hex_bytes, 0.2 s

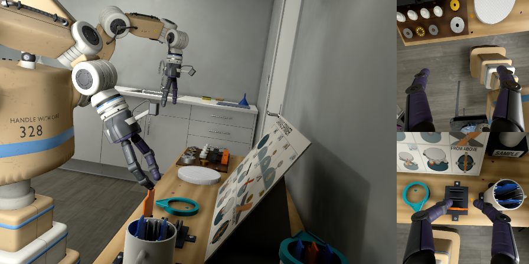R -67 224 640, 58 81 -8, -13 0 -99, 39, tips 0 -28 146, 0 28 147. L -96 122 1240, 0 100 0, -20 0 -98, 126, tips 0 75 146, 0 -74 147. Base. Camera 1175, 2 18 98, 99 -13 0

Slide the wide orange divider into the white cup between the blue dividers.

7B57357D0800800800B008008008008008008007FE7FA802800800800000800800800800800800800800800
